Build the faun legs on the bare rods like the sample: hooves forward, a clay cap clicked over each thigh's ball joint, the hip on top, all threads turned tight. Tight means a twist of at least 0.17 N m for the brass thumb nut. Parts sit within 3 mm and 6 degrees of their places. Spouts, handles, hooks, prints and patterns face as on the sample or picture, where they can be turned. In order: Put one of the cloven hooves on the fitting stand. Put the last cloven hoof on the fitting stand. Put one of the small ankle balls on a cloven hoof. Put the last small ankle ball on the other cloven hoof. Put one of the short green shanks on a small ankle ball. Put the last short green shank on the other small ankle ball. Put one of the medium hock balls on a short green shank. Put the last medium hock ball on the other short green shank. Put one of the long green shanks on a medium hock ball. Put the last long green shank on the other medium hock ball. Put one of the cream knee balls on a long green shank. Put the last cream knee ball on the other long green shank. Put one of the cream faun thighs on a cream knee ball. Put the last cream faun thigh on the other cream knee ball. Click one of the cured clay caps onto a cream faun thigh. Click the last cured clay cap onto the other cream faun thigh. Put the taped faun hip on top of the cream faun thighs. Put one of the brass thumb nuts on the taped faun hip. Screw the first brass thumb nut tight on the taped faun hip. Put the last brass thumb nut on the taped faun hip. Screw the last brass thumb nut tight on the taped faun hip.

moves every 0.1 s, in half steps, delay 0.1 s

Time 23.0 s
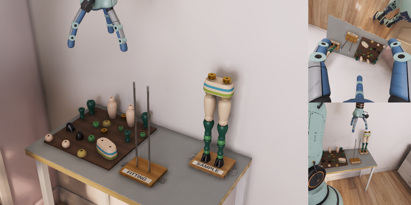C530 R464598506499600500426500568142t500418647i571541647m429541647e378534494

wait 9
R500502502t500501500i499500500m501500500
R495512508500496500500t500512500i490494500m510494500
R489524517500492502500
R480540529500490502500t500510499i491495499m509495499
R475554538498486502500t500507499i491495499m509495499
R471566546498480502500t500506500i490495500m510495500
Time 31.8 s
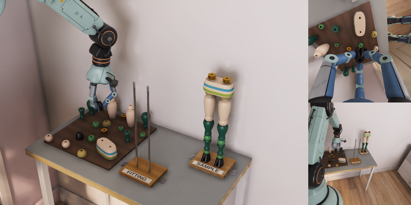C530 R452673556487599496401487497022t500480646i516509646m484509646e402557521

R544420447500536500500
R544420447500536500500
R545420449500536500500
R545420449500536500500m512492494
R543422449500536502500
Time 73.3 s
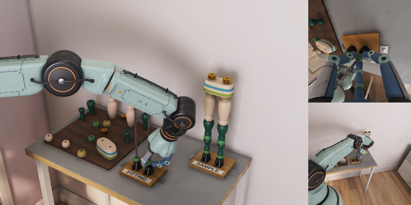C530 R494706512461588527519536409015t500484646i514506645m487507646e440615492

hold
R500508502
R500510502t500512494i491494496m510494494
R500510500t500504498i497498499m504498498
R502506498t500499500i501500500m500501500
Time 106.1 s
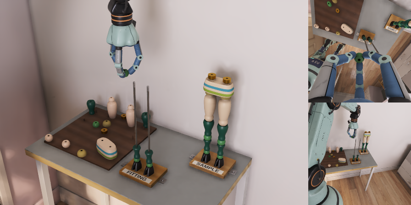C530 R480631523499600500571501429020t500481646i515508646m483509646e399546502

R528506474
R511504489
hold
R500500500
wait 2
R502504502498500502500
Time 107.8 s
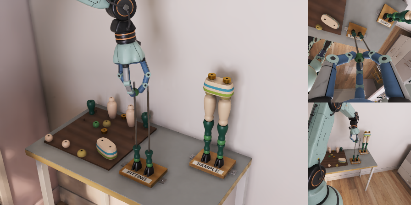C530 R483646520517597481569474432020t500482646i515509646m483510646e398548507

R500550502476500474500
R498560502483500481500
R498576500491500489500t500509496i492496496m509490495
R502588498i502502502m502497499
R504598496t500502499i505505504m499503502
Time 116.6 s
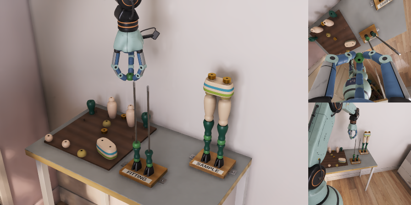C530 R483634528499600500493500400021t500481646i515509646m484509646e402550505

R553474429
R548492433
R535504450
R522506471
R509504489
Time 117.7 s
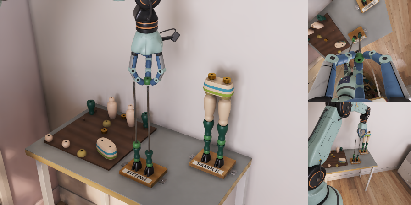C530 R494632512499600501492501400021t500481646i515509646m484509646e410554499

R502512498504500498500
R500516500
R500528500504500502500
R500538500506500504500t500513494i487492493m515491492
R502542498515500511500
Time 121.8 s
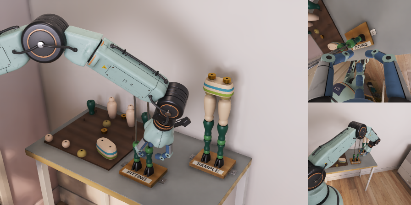C530 R490685497479591535499536407040t500471646i524514646m476514646e431581483

R402486466493480478500
R403488488491476477500t500499500
R406492520492474475500
R420496553492474475500
R439500578489476479500
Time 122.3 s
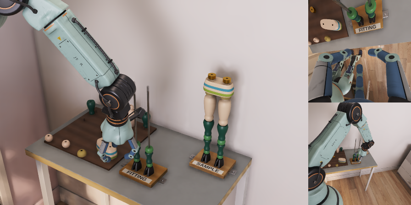C530 R466683498495596526527527408047t500468647i528516647m473516647e413556488

R456504593491478483500
R465508602491480483500
R471506602493482484500
R473506602493482486500
R473508604491482485500
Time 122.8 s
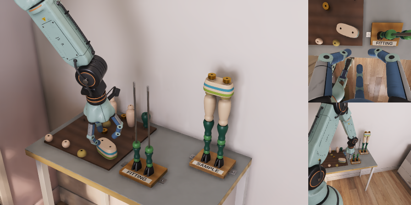C530 R456684524507598517548512413047t500468647i528516647m473516647e404551504

R473506604491484485500
R473506602493484486500
R473506602491482485500
R473508602491482485500
R475508603491482487500
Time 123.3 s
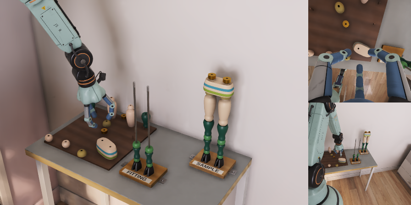C530 R450686553518598510562496422047t500468647i528516647m473516647e397553521

R473506602489482487500
R473506600489484485500
R473508602489484485500
R473508602489482487500
R475508601489482487500
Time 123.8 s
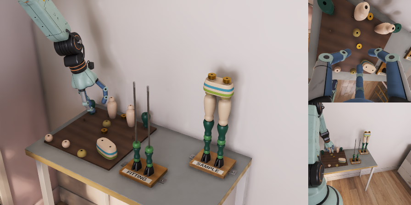C530 R443688581529596502573479435047t500468647i528516647m473516647e391560538

R473508602487482487500
R473510600487484489500
R472520588487484489500
R473532576489484489500
R481530551493490491500
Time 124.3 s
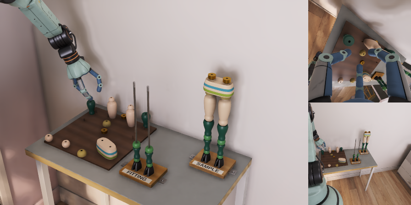C530 R436693607540592495579463451047t500468647i528516647m473516647e384575554

R488522527494494496500
R495512512498496498500
R500504502
hold
hold
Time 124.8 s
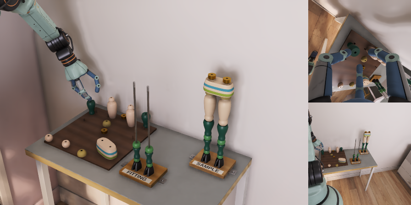C530 R435696610542591494580460454047t500468647i528516647m473516647e383579557

R500510498
R498522498498500500500
R498536500
R500542500
R502534500
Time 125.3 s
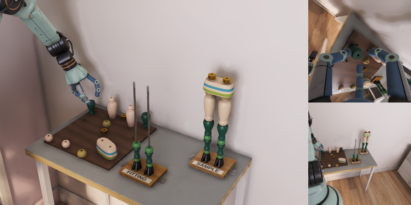C530 R434703610542591493580460455047t500468647i528516647m473516647e384584559

R500524500
R500512500
hold
R500500500
Rt500505500i496498500m505497500
hold
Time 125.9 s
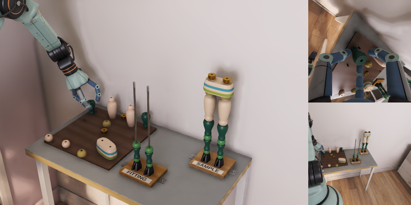C530 R435707610542591494580460455046t500469647i527516647m473515647e384586560

Rt500505500i496498500m505497500
Rt500505500i496497500m505497500
Rt500505500i496497500m505497500
Rt500506500i496497500m505497500
Rt500502499i498499499m504498498
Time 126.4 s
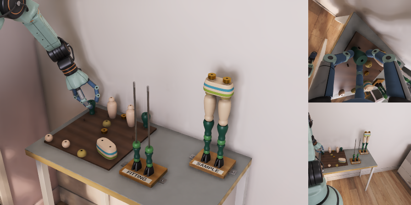C530 R434706610542591494580460455033t500476647i522513647m479512648e384586560

Rt500506497i492496496m509495495
Rt500510495i487493494m513492493
Rt500512495i486492494m514491493
hold
hold
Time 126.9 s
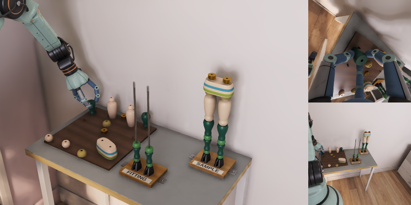C530 R434707610542591494580460455030t500477646i521512646m481511646e384586560

R500488500m513492494
R500472498
R507452486
R516436473
R527430452
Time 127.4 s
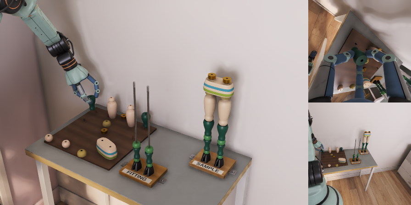C530 R436697607542591494580460455030t500477646i521512646m481511646e384578556

R534428438500502500500
R537428432500504500500
R537432432
R539430432498504502500
R539430432
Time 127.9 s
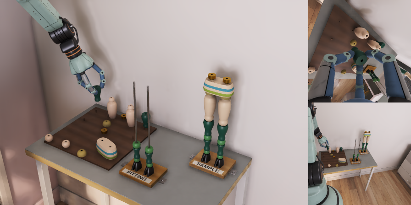C530 R446677589541591493579461453030t500477646i521512646m481511646e386560541

R537430432500504500500
R536432434
R536430434498504500500
R536432434498504500500
R536432434
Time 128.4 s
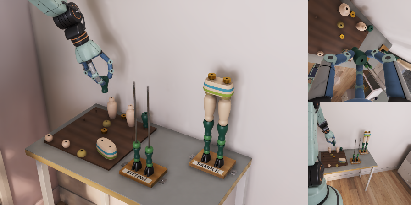C530 R456658571541591492578461451030t500477646i521512646m481511646e384547525

R537432432498504500500
R536432434
R538430434500504500500
R538430434
R538430434498504500500
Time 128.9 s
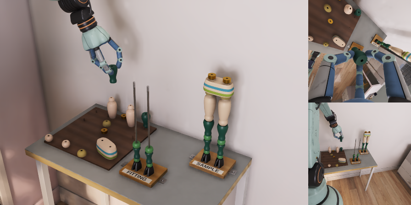C530 R466639552541591492576461448030t500477646i521512646m481511646e380539511

R537432432
R537436432
R541444427500504498500
R543456421
R543478423498504500500
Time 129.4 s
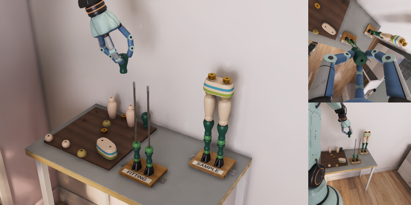C530 R476623532541591490575461446030t500477646i521512646m481511646e378535502

R541496431
R529504450i487491494m513493494
R516506469
R507504484
hold
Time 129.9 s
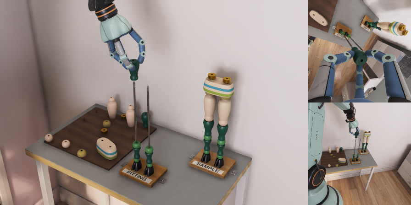C530 R483623519540591489574461446030t500477646i521512646m481511646e381536500

hold
hold
R498504500506502502500
R498510500512502505500
R500512500
R500516500504500500500
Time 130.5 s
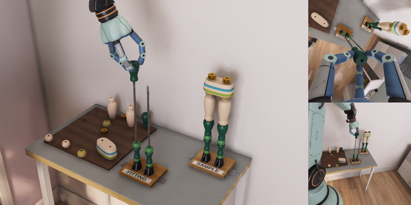C530 R483624520538592493574465443030t500477646i521512646m481511646e381536499

R500524500502498500500
R500532500t500510496i489493495m510494496
R500544500498500500500t500508497i491495496m508495497
R500554502498502496500
R498564502496502494500
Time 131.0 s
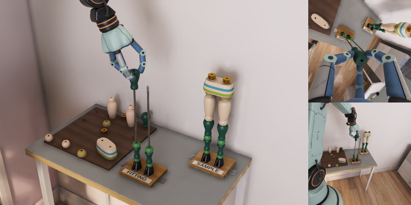C530 R483634519539592493574465443030t500477647i521512646m481511647e385538501

R498570500495502492500
R500574500495502490500
R500576502495502490500
R500580500
R500584500498500498500
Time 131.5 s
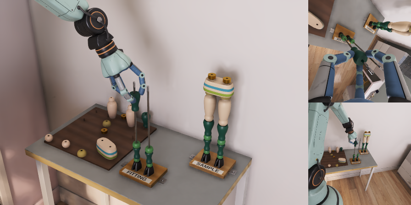C530 R483654520545588488570456444031t500477646i521513646m480511647e392543505

R502590500
R502590500500500502500
R502574500
R502552500
R500532500
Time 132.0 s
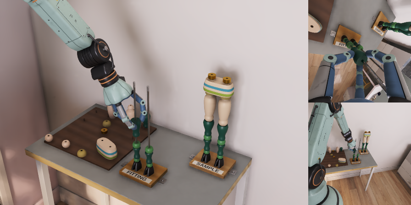C530 R483676520544589488571457444031t500477646i521513646m480511647e404553510

R500520500
R500510500
hold
R502500500
Ri491492496m510495496
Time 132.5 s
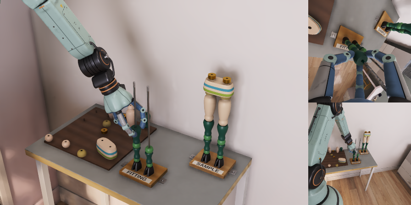C530 R483680519545589488571457444031t500477646i521513646m480512647e405554511

hold
hold
hold
R502498500
hold
hold
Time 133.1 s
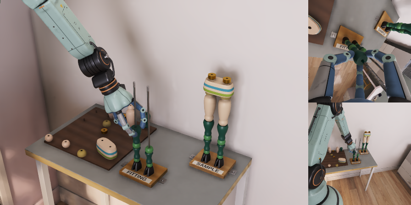C530 R483680519545589488571457444031t500477646i522512646m481512647e405554511

R502500500500500500500t500506498i492495497m507495497
Rt500502499i497498499m503498499
Rt500499500i501500500m499501500
Rt500497500i503501500m497502500
R502500500t500495500i504502500m496503500
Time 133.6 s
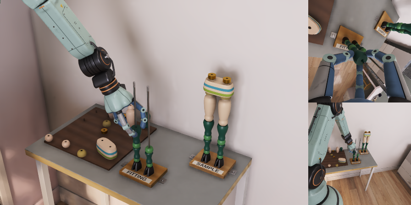C530 R483680519545589488571457444035t500475647i523513647m479512647e405554511

Rt500492500i506504500m492505500
Rt500495500i504503500m494503500
hold
Rm499500500
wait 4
R498500500
hold
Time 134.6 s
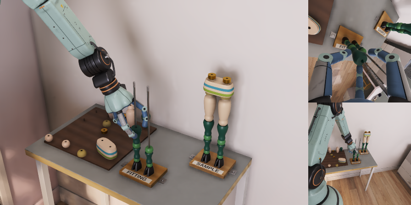C530 R483680519545589488571457444048t500468647i528516647m472516647e405554511

hold
hold
R496490502
R488478507
R468476524500498500500
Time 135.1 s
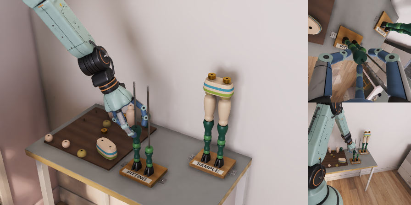C530 R482677520545589488571457444048t500468647i528516647m472516647e403553511

R453482541500494502500
R469494550500486506500
R490506553497476508500
R507514549497472508500
R513514547499470508500
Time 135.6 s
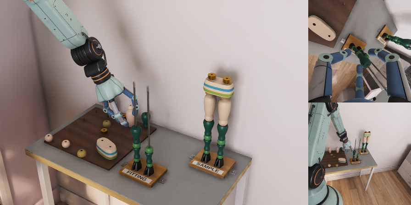C530 R476676533542591494581460457048t500468647i528516647m472516647e400552514

R515514545499470508500
R515514547500470506500
R515514545500468504500
R515514545500468504500
R515514545500470504500
